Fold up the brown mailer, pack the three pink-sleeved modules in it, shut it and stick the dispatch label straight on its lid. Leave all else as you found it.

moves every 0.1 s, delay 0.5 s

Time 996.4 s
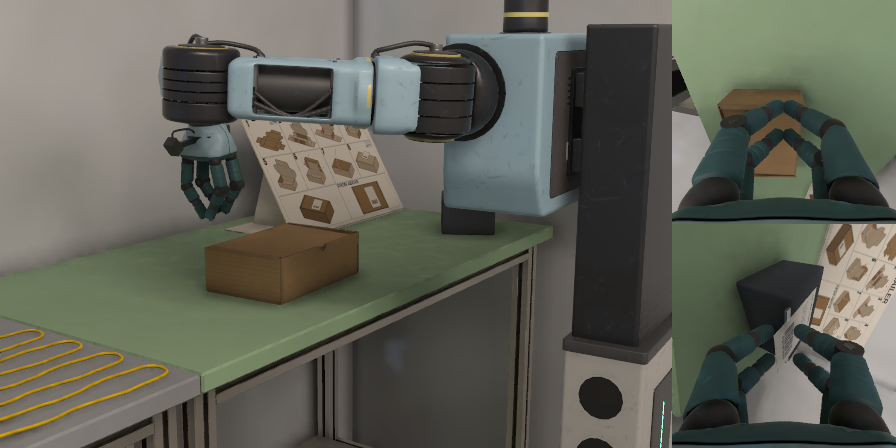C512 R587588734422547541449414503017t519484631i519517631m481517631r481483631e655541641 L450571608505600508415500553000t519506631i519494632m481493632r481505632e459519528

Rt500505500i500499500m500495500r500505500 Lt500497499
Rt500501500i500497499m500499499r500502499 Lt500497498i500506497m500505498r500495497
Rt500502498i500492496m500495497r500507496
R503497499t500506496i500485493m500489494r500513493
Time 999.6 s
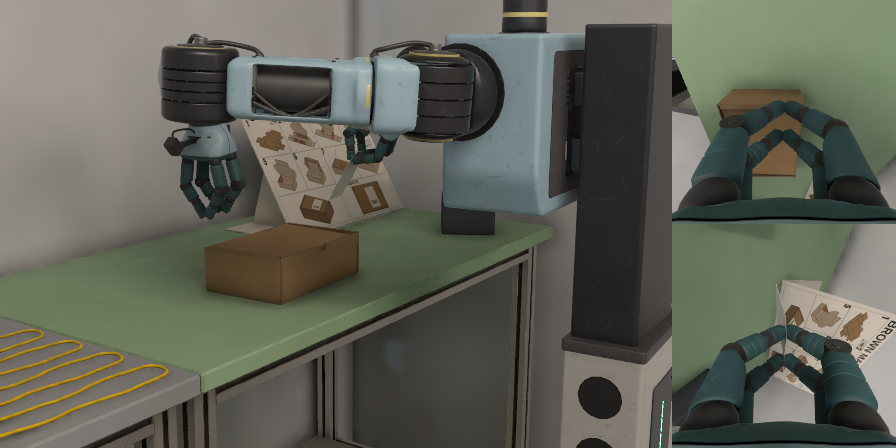C512 R505561686457572554427437527000t519496629i519507630m481505630r481494630e590547690 L450571608505600508415500553000t519507631i519494631m481492630r481505631e459519528

R479510446506506510500e433447468
R476513450507505513500e438459457 Le500498502
R473515453507505516500e443468449
R474515456507504516500e450476445
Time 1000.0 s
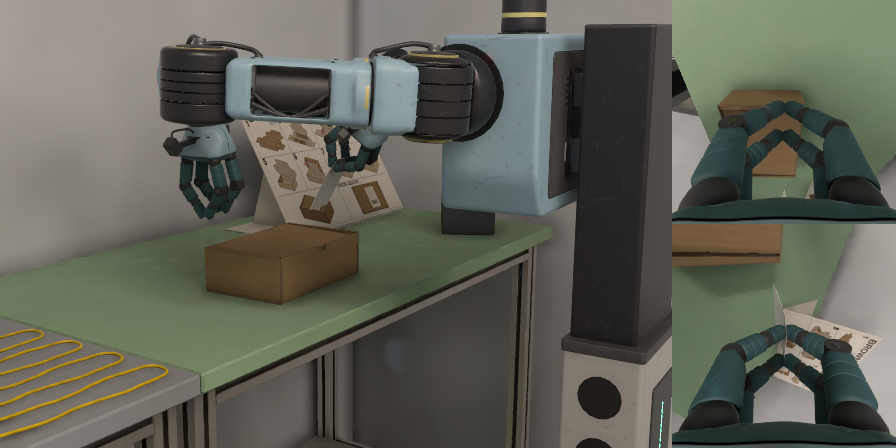C512 R499561661458570558431434530000t519496629i519507630m481505630r481494630e564537688 L450571608505600508415500553000t519507630i519494631m481492630r481505630e459519528

R476514461507504515500e459483446
R481510470506503512500e471488455 Lt500498500
R489507482503501507500
Lt500498499i500504498
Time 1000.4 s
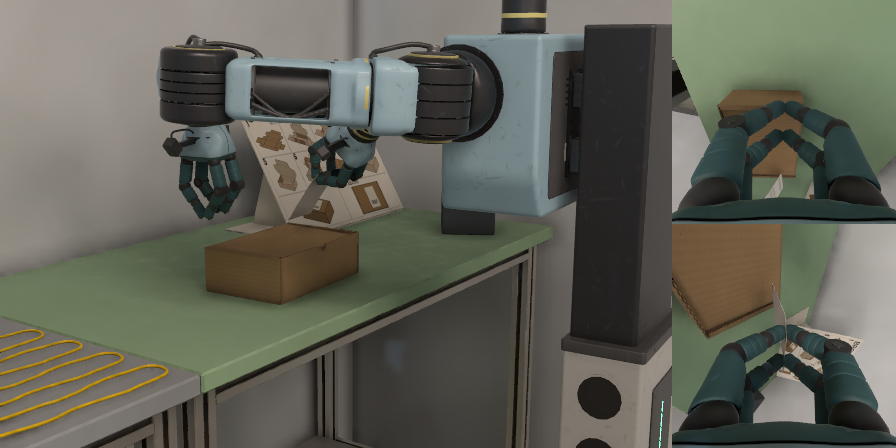C512 R491565642454559566443423529000t519496629i519507630m481505630r481494630e541521674 L449571608505600508415500553000t519508630i519494630m481492630r481505630e459518528

Lt500498499
hold
hold
hold
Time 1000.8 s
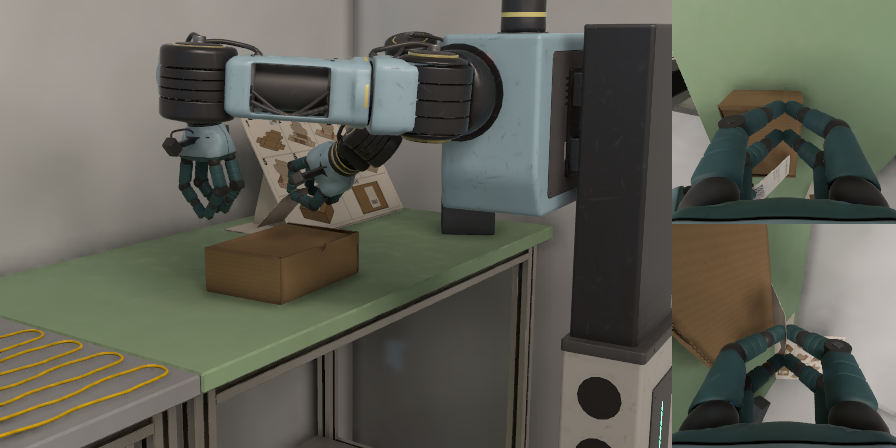C512 R482569630449544574459412524000t519496629i519507630m481505630r481494630e529516657 L449571608505600508415500553000t519508630i519494630m481492630r481505630e459518528

R501507499501500503500e497499494 L508499512499500501500
R501514500502500505500e495495489 L515498525498500502500
R503518500501500502500e495493488 L522497538497500502500
R505518500498500497500e497490491 L524497544497500502500
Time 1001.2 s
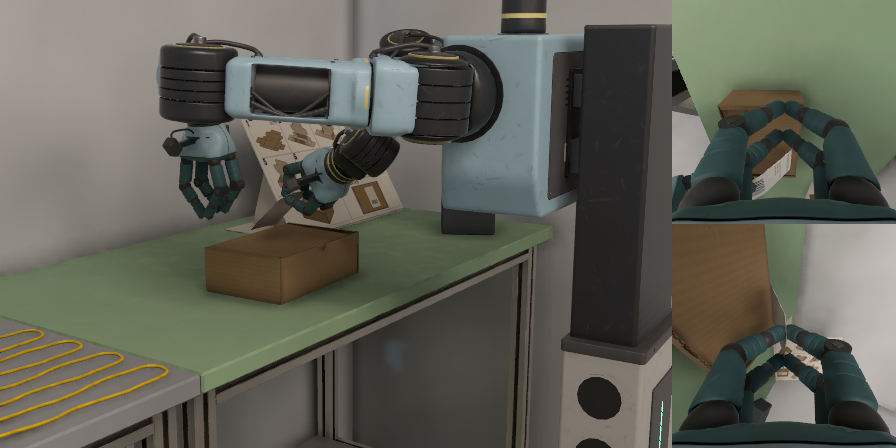C512 R482569629448544573459412524000t519496629i519507630m481505630r481494630e529516656 L450571608505600508415500553000t519507630i519494630m481492630r481505630e459518528

R506516498495500491500e499489494 L525497546497500502500
R506513497492500488500e501488498 L526498546497500503500
R506512497491500486500e504491506 L526498545497500503500
R505510498490500486500 L526500543498500503500
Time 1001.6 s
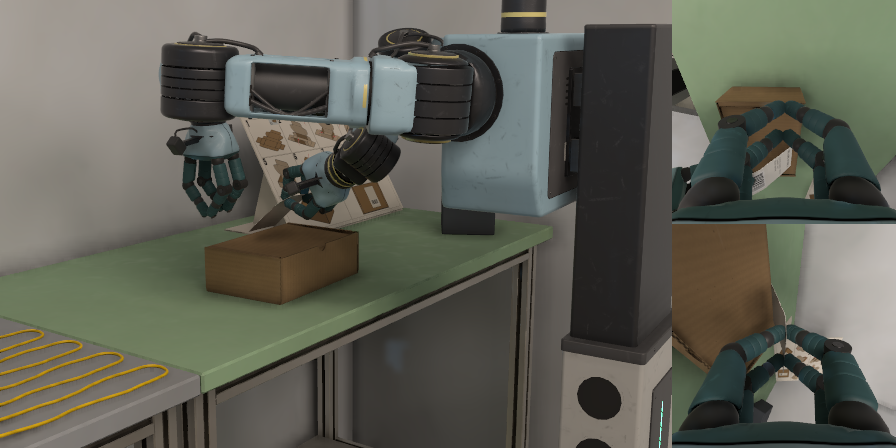C512 R482573628446541574463410522000t519496629i519507630m481505630r481494630e528515653 L453571614504600506415500553000t519507630i519494630m481492630r481505630e459517535

R504508499491500487500 L523509535498500502500
R502506499493500489500 L520518526499500502500
R501503499495500493500 L515525512
L510524503i500503499
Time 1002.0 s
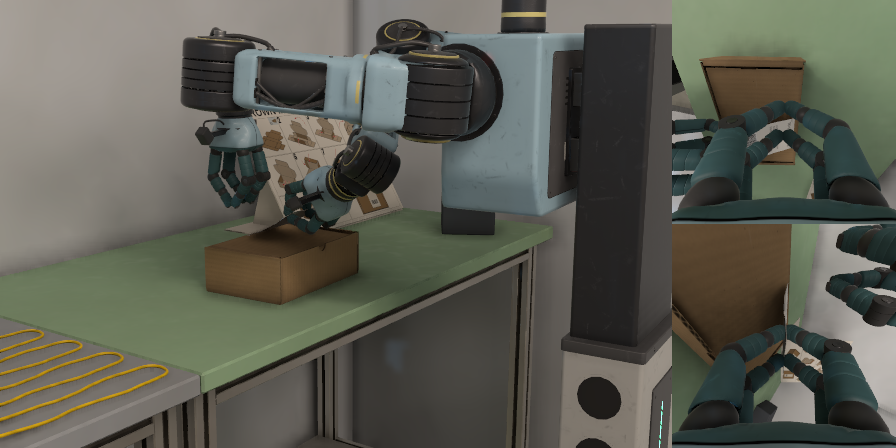C512 R483579628452552571452417528000t519496629i519507630m481505630r481494630e528511652 L461570631502600501415501553000t519507630i519494630m481492630r481505630e465516554

L506517498
hold
hold
hold
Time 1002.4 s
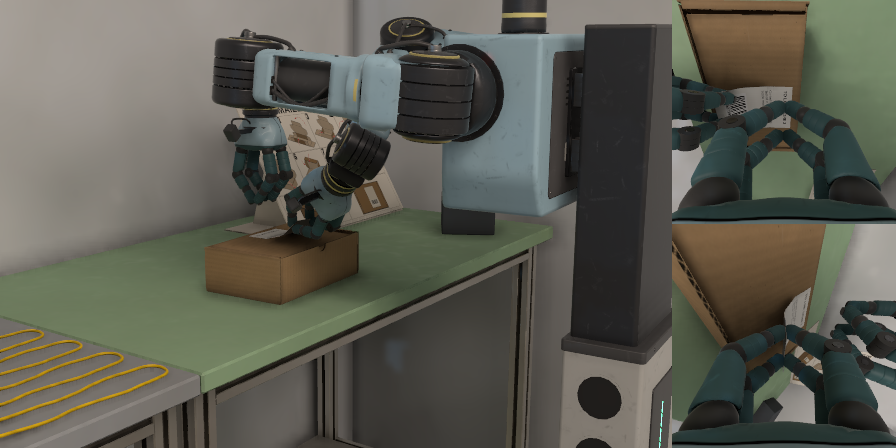C512 R484582627460564566442427535000t519496629i519507630m481505630r481494630e529512655 L468574641500600499415501553000t519507630i519494630m481492630r481505630e471519565

hold
R502500500i500485492m500482489 L501502498
R503500500500499500500 L500505498500501500500i500504498
L501510498
